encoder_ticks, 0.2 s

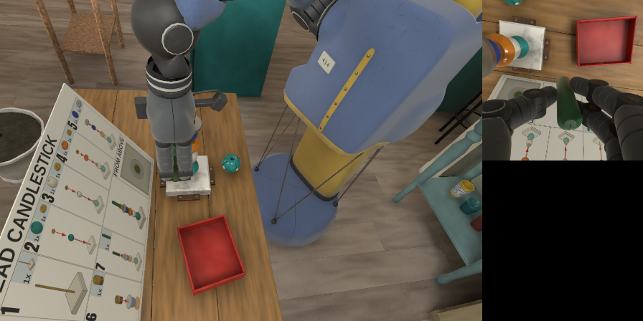R joints 135 6 -119 92 -65 43 105, 741 106 233, 1 1 -100, 34 94 1, 10, tips 0 -17 176, 15 17 178, -15 14 177. Torso joints 465. Camera 862 399 663, -44 -44 -79, -82 54 16
3579,2115,699,3097,1310,2532,3242,10,0,-17,176,15,17,178,-15,14,177,465

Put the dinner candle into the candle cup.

3633,2140,692,3121,1303,2580,3145,0,0,-10,173,15,9,176,-15,10,175,465
